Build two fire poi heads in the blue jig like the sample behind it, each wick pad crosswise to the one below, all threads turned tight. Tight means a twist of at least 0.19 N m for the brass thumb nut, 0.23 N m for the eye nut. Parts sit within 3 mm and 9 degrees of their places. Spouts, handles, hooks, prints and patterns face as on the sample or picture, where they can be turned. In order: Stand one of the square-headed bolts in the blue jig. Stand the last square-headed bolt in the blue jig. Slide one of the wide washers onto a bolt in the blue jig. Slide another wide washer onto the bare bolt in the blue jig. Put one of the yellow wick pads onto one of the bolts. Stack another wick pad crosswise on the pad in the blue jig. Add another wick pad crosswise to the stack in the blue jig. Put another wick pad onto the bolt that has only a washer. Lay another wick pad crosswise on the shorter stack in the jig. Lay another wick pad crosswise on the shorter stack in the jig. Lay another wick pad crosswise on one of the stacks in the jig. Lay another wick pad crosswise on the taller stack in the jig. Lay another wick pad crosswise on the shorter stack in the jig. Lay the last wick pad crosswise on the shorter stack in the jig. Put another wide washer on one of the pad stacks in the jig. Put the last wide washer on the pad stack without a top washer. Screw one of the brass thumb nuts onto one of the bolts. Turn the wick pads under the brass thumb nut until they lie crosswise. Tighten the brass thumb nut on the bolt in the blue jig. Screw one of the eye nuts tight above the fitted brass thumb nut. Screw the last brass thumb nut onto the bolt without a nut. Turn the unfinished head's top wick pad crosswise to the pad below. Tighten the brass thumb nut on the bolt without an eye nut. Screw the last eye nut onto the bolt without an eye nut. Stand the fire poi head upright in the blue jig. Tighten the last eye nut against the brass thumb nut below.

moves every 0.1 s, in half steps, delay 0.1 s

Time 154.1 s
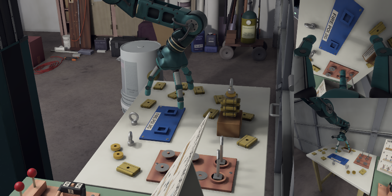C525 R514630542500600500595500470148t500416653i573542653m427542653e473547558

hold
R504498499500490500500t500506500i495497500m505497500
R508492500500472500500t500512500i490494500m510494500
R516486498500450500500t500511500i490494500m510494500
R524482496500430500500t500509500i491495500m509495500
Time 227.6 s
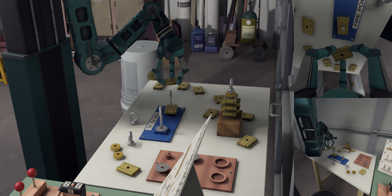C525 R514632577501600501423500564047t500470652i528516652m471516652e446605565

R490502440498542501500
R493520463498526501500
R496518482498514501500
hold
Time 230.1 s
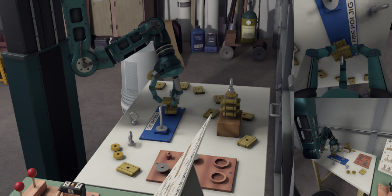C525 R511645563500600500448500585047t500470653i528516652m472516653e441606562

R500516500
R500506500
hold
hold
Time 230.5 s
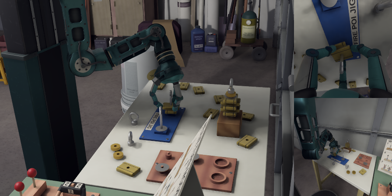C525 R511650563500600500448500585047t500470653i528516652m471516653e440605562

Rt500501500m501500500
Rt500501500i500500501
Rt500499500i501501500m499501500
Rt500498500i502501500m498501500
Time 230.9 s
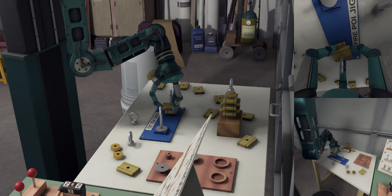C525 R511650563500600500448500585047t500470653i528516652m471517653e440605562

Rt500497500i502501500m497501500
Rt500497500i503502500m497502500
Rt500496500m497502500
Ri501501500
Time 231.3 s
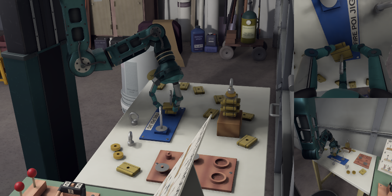C525 R511650563500600500448500585052t500467653i530517652m469518653e440605562

Rt500498500
Rt500499500m501500500
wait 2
R506484495500492500500t500499500i501501500
R514468488500480500500
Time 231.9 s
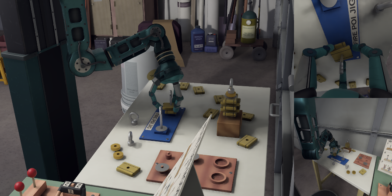C525 R511650563500600500448500585057t500464653i531518652m468519653e440605562

R531462478502460499500
R547464468502444499500
R565468465500438500500
R582474472499442498500m499500500
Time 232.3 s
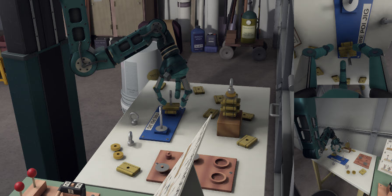C525 R517643559500600501427500569058t500463653i532519652m468519653e442606563

R600486490499470498500
R606502510500504500500
R591522526500530500500
R567540531499542498500
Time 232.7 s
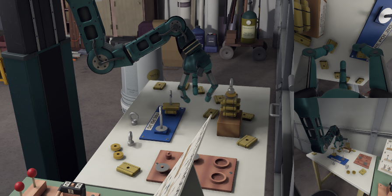C525 R537640557500600501414500551058t500463653i532519652m467519653e460604563

R538548523499536498500
R518544513499520498500
R504526504
R500508500502502499500
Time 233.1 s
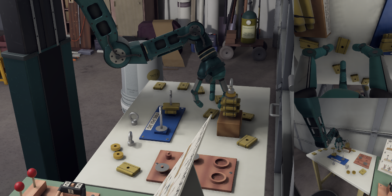C525 R547649561500600500428500569058t500463653i532519652m467519653e470601566

hold
R500500500500500500500
R498502501
R497514504
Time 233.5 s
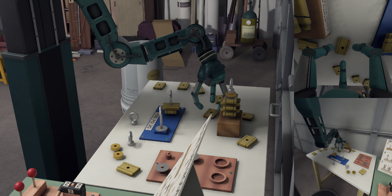C525 R547650561500600501429500570058t500463653i532519652m467519653e470601566

R497524504497500499500
R497528504
R498524501
R500520500
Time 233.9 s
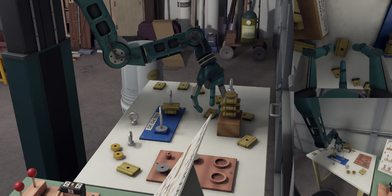C525 R547654562500600499429501570058t500463653i532519652m467519653e469601566

R500512500
R500506500
hold
hold
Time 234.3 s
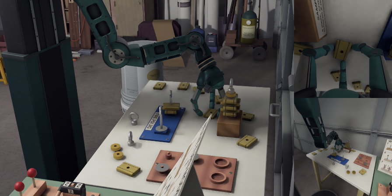C525 R547657562501600499429501570058t500463653i532519652m467519653e468601566

Rt500506499i496498500m504497500
hold
Rt500506500i496498500
Rt500505500i496498500m504497500
Rt500499500i499500500m504497500
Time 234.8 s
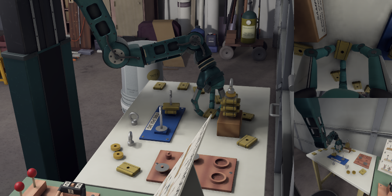C525 R547657562501600500429501570050t500468652i530517652m470517652e468601566

Rm504497500
Rt500503499i498499499m501499499
hold
hold
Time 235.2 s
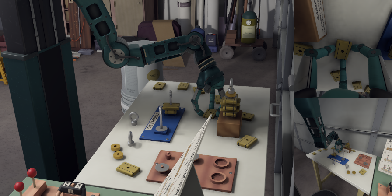C525 R547657562501600500429501570048t500468652i529517652m473515652e469601566

Rt500502500m501500500
hold
hold
R496476500
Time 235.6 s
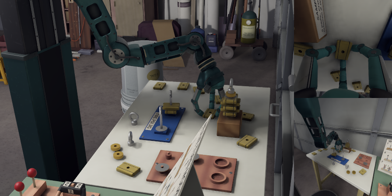C525 R547657562500600499429501570046t500470653i529517652m473515652e469601566

R489448501500498500500
R469422504500492500500
R443410506501486502500
R417412508501480502500
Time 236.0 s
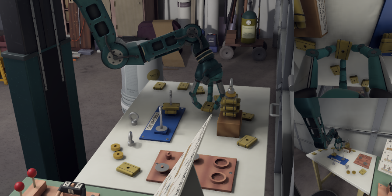C525 R544647562501600499427501568046t500470653i529517652m473515652e466602566

R401424512500478500500
R394446513500476500500
R398466511499474503500
R421494508500480504500
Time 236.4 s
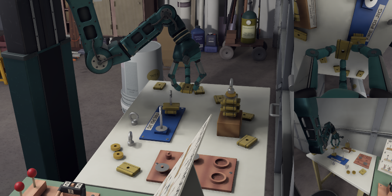C525 R525631565502600499417502556046t500470653i529517652m473515652e452605564

R451514504501488502500
R477514503501494502500
R494506501
hold
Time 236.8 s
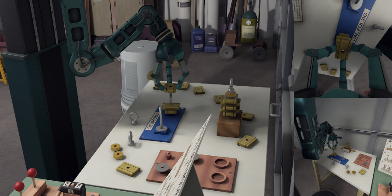C525 R512632566501600499412501547046t500470653i529517652m473515652e440605562

hold
R500502500496500496500
R498504501490500494500
R499506503493500495500
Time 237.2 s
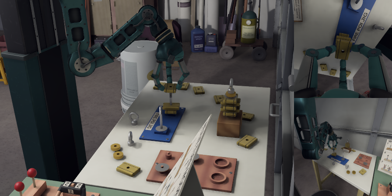C525 R513632566501600498412502547046t500470653i529517652m473515652e439605562

R501508502
R502510499
R502510499
hold
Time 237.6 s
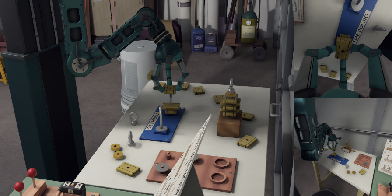C525 R513634566503600495412505547046t500470653i529517652m473515652e438605562

hold
hold
R498522501
R500544500
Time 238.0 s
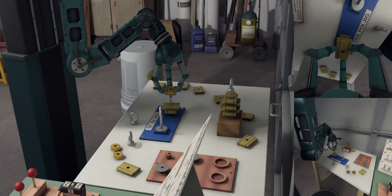C525 R513635566504600495412505547046t500470653i529517652m473515652e437605561

R500554500
R500552500
R500536500
R500518500
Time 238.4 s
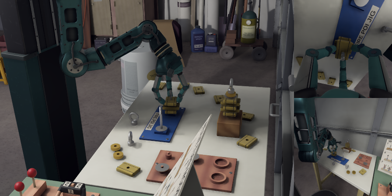C525 R513646566503600495412505547046t500470653i529517652m473515652e434605560

R500506500
Ri498500500
Ri498500500
Ri498500500
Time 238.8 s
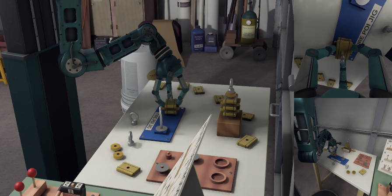C525 R513647566503600495412505547046t500470653i529517652m473515652e433605560

Rt500501500i499500500
hold
Rt500499500i501500500m499500500
Ri501501500m499501500
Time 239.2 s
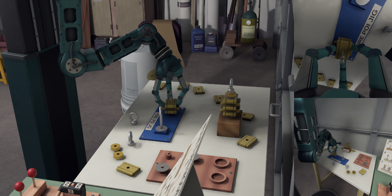C525 R513647566503600495412505547046t500470653i529517652m473515652e433605560

Rt500498500i502501500m498501500
Rt500497500i503501500m497502500
Rt500494500i504503500m496502500
Rm496502500
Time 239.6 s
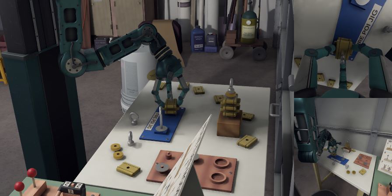C525 R513647566503600495412505547052t500467653i531518652m471517652e433605560

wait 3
Ri499499500
Ri498499500
hold
hold
R503488510500496500500
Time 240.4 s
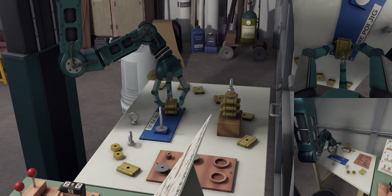C525 R513647566503600495412505547059t500463653i533519652m468519652e433605560

R505476524500494500500i499499500
R514476551500488500500
R524486575501484502500
R540494594502484504500
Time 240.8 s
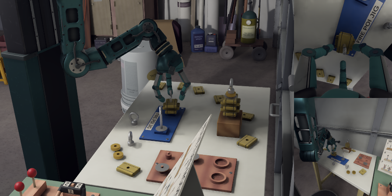C525 R515643574504600495409505541058t500463653i532519652m468519652e439605561

R558500598502490504500
R581504585504502503500
R597510563505512502500
R607514531504522500500
